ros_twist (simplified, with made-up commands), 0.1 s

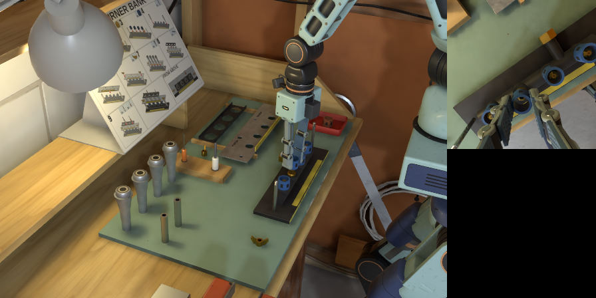R 355 86 105, 0 0 -100, -34 -94 0, 27. Base. Camera 55 1199 835, 34 -78 -53, -91 -41 2

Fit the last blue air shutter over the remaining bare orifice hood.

twist: {linear: {x: 0.000, y: 0.000, z: -0.053}, angular: {x: 0.00, y: 0.00, z: 0.00}}
gripper: {position: 0.001}
cmd_vel: {linear: {x: 0.000, y: 0.000}, angular: {z: 0.00}}
